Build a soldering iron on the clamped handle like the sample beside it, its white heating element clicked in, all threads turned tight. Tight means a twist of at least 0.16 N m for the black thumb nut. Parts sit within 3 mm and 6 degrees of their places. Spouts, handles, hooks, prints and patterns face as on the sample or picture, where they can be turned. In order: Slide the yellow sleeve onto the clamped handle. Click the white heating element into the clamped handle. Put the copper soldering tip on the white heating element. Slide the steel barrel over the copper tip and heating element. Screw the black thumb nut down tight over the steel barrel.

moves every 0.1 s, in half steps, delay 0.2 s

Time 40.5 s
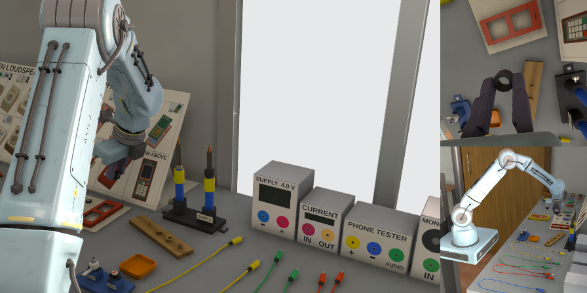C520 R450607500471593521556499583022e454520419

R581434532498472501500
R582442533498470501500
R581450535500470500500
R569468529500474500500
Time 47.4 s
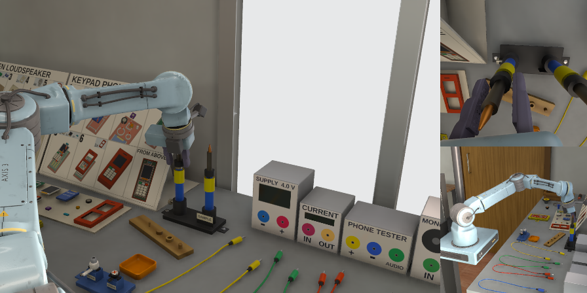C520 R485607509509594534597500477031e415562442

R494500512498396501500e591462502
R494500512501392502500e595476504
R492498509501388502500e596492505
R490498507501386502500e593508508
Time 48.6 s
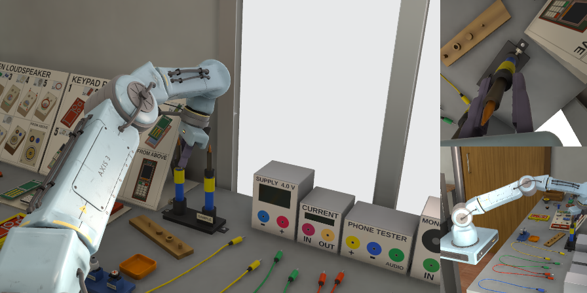C520 R481607512467594490470499595023e461558445

R506502498497600500500
R508502497498614501490e414472489
R506502495498616501500e407488492
R505502494497614500500e405502493
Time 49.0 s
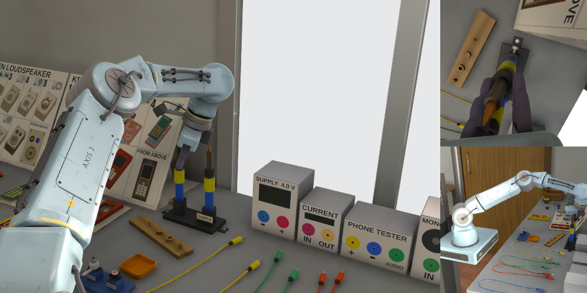C520 R483607512466594508521499598022e452551443

R502502493497610500500e405516496
R502502493500606500500
R501502494500600500500
R501502494500598500500e420558503
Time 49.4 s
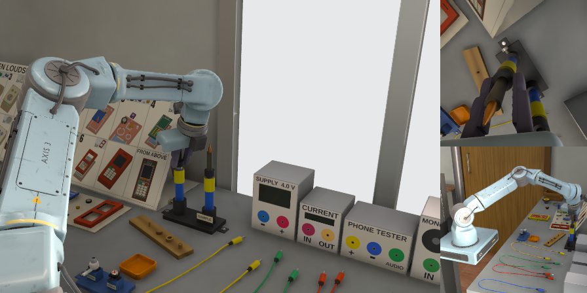C520 R484607511483594531587499549022e432551442

R499500496502596499500
R499500496502594499500
R499500496502596499500
R498500497502594496500e467576510
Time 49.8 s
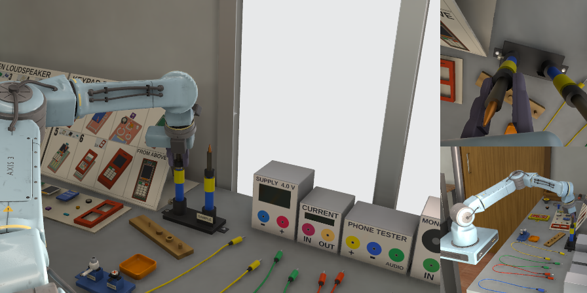C520 R484607509507594534598500480022e415561442

R498500497502590496500
R498500497502588496500
R498500497500584497510e511556514
R500500497500558497509e516550515
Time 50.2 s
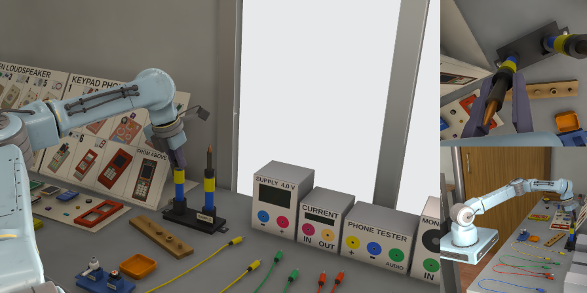C520 R483607507527594522563500422022e408575443

R502500496
R505498496502482499500e494516499
R507498500500446500500
R509500506500422500500
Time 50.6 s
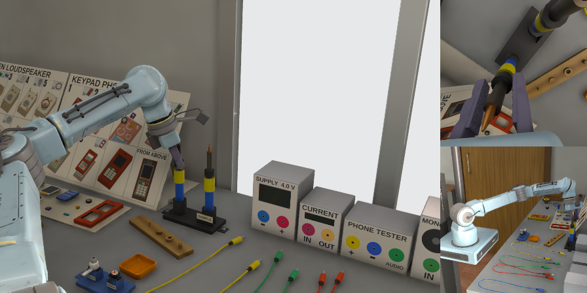C520 R482608507535593509526499404031e410584446

R508498507501412502500
R506500508501410502500
R504500509500410500500
R504500509500408500500
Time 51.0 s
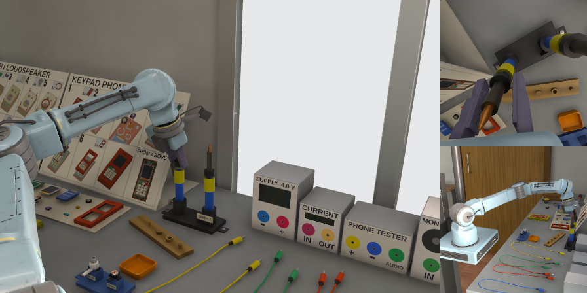C520 R484607507525593525571500430031e409578444

R503500510498408501500
R501500512498404501500e566440498
R498500511500402500500e574450499
R496500511500396500500e587454500
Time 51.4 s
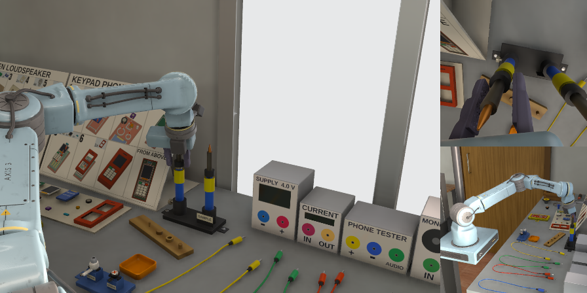C520 R485608509504594535600499491031e417562443

R493498510501392502500e593466501
R491498512501388502500
R492500509500388500500
R489500506500386500500
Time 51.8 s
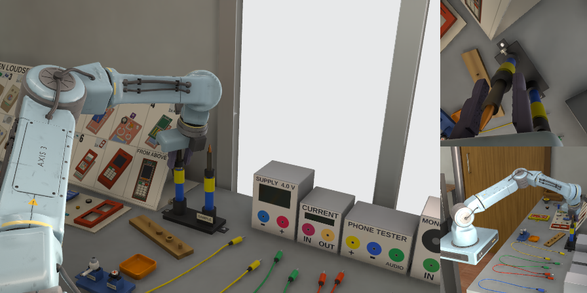C520 R484608512478594528578499563031e435553443

R488500501500390500500
R490500500501404502500
R493500498501426502485
R498502497500460500500
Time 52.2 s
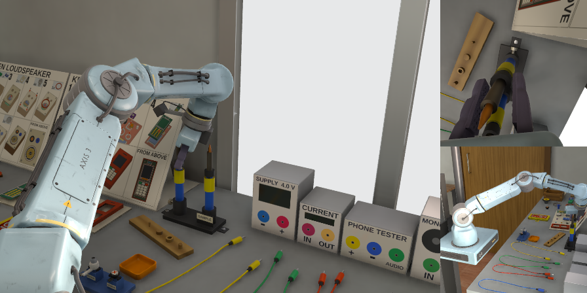C520 R482608513466594502504499600031e454555444

R501502494500498500500e491500502
R503502498500538500500
R506502498499572498500
R506502498497598500500
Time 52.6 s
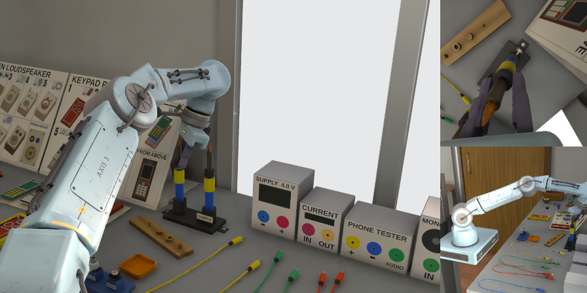C520 R481608513466594491472499596023e459558445

R508502497497612500490e418474491
R506502495497616500500e405490493
R505502494497616500500e402504496
R505502494500614500500e400520497
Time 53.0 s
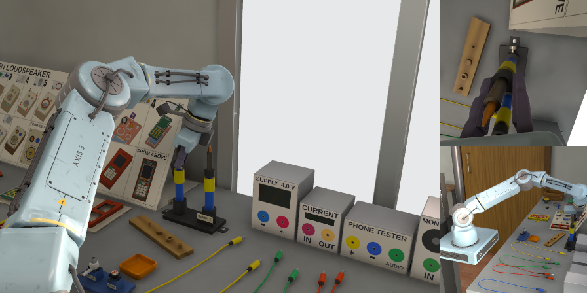C520 R483608512468594514537499593023e447552443

R502502493500608500500e407534499
R502502493500604500500
R501500494500600500500
R500500493502598499500e430568503
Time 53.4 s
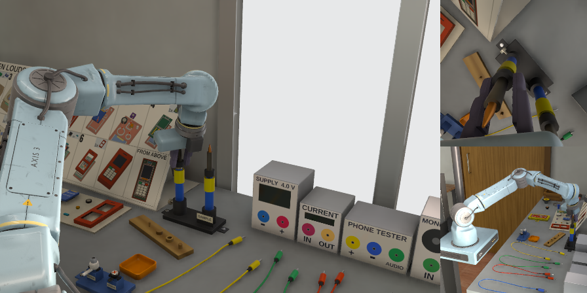C520 R484608510488594533593499536022e427555443

R498500494503596498500
R498500494503594498500
R499500496502592499500e469572506
R498500497500590497500
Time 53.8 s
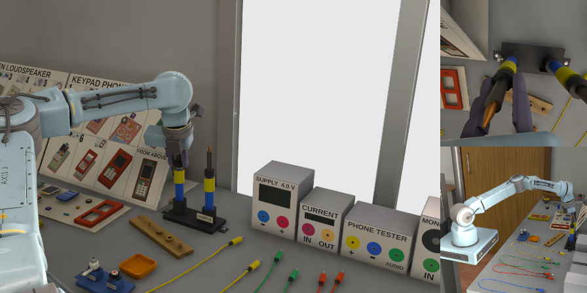C520 R484608508512594533594500465022e412568443

R498498497502588496500e501578514
R498498497502586496500
R499500498502566496500
hold
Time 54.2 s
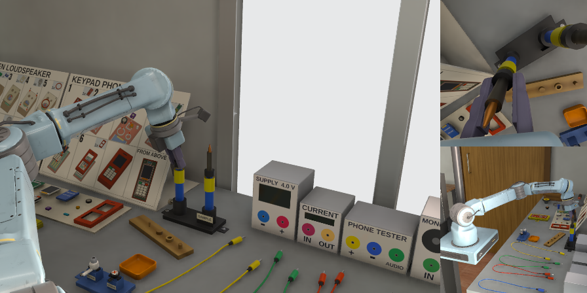C520 R482608507530594518553499415022e409583445

R504498499502510499500
hold
hold
R506498498502502499510
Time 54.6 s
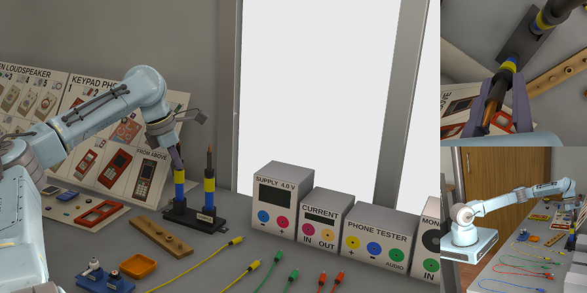C520 R481608507535593509526499404022e410587446

R506498495502496499508e496510498
R509500496502468499500
R507498502500438500500
R508496507500420500500
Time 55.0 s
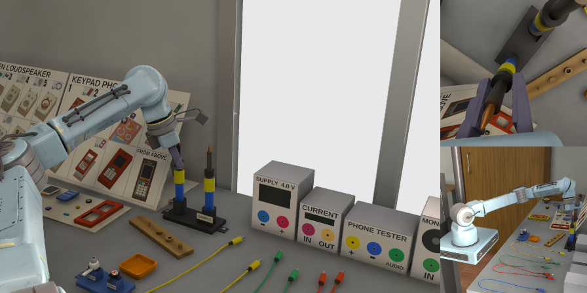C520 R482608506535593509527500404031e411588446

R509498508501412502500
R506500508501410502500e514442495
R506500508500408500500e529440498
R504500509500408500500e540434497
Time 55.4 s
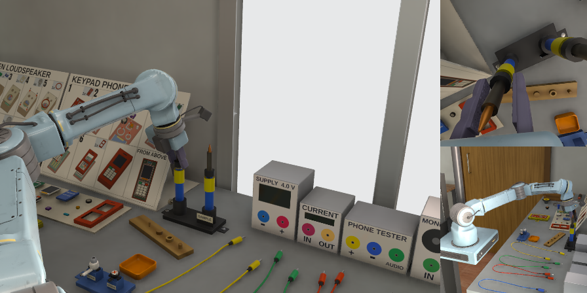C520 R484608508524593526574500433031e409579445

R501500512500408500500e554432499
R500500513500406500500e564436499
R498500511498402501500e577442500
R496500511498398501500e584452499
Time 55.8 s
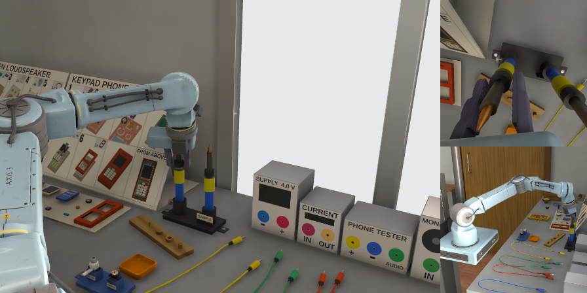C520 R485608510502593535600499496031e417565444

R493498510501394502500e590464500
R492498509501388502500e594480502
R490500507500386500500
R489500506500388500500
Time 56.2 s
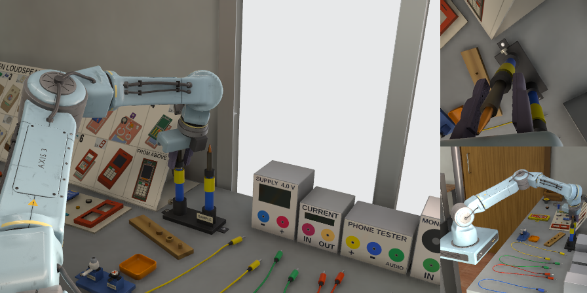C520 R484608512477594527575499566031e435555444

R490498503501392502500
R492500499501406502500
R493502498500432500486
R496502495500468500500
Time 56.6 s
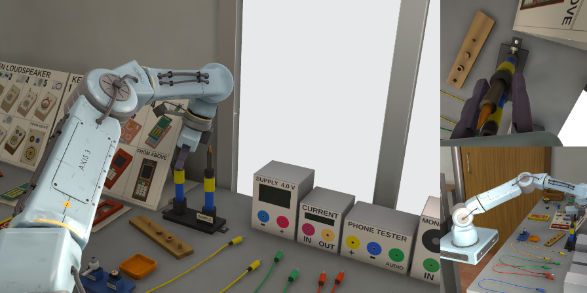C520 R482608513465594501501499600031e454556445

R501500494500506500500
R503500498500546500500e465480496
R506500498499578498500
R508500497499602498500
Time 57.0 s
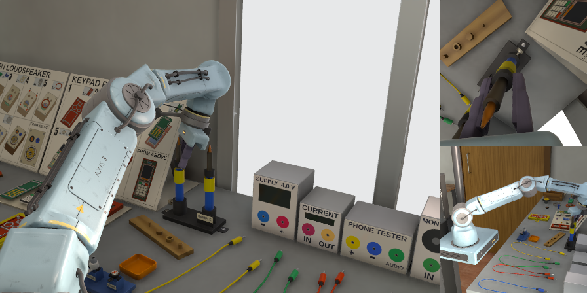C520 R481608512466594491473499596023e459559446

R508500497498614501490e414482492
R506502495498616501500
R505500494497616500500
R505500494497612500500e406528498
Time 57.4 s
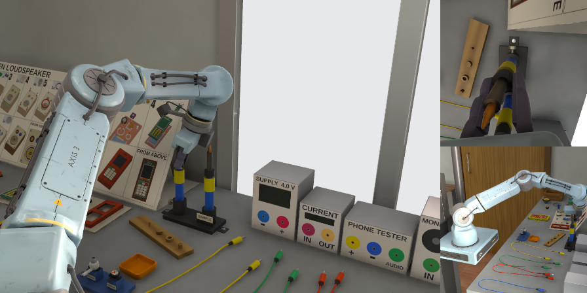C520 R483608512468594515540499591022e445554444

R504500492500606500500e408546501
R502500493502604499500
R502500493502600499500
R501500494502598499500
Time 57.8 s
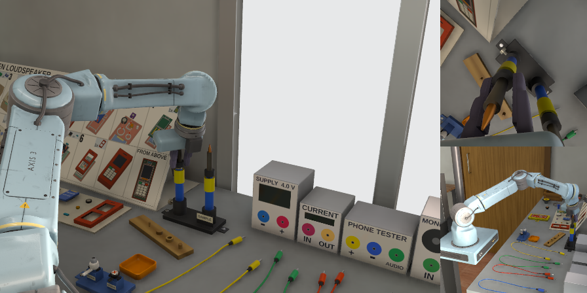C520 R484608510489594533594500533022e425559444

R498500494502594499500e451574504
R498498494502594499500
R499498496502592496500
R499498496502592496500e493580510
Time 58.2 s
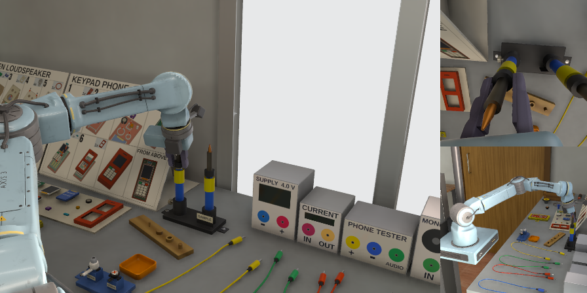C520 R484608508513594532593500463022e412572444

R498498497502590496500e508576514
R498498497502584496510
R500498497500558497509
R502498496500524497500
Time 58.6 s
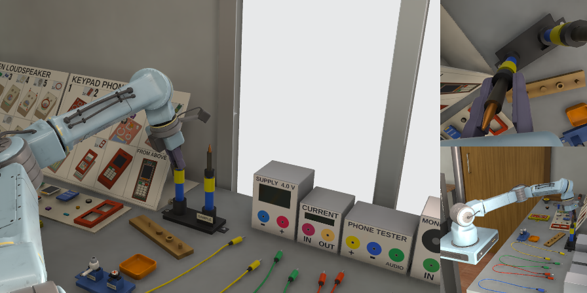C520 R482608507530594517550500413022e409587446

R502496496502482499500e493504498
R506498501500444500500
R508500504501422502500
R508498507501412502500
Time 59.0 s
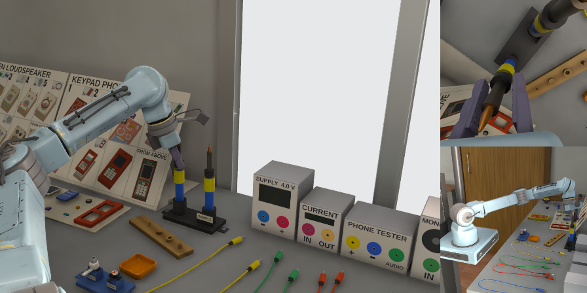C520 R482608506534593511532499405031e411590447

R508500507500408500500
R507500510500408500500e522442499
R506500511500408500500
R503500510500408500500
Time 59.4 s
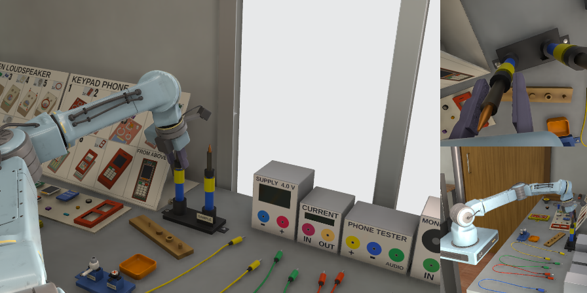C520 R484608508521593529582499443031e410580445

R498500511500406500500
R497500512498404501500e570440500
R497500512500400503500e581450502
R496500511501394502500e588458501
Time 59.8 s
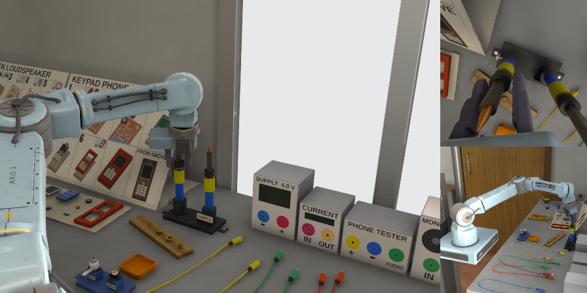C520 R485608510498594535600499508031e419565445

R492498509500390500500e590468500
R489500508500388500500e594484502
R489500506501386502500e592500503
R490498503501388502500e584516505
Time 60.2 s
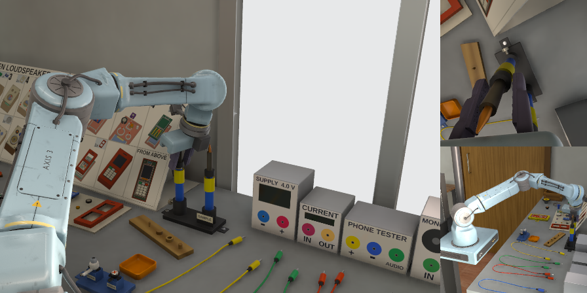C520 R484608512474594523564499577031e438556445

R490498500500402500500
R492500499502422499485
R498500497502456499500
R501502494500494500500
